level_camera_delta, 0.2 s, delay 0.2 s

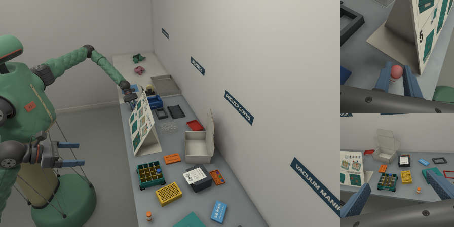R -355 585 546, 80 43 41, 51 -13 -85, 110. L -296 963 1408, 41 71 -57, -81 -1 -59, 23. Base. Camera 1042, 0 59 81, 100 0 0

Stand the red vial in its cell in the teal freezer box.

R499500500500500500500 L480417492500500500490 B500500500
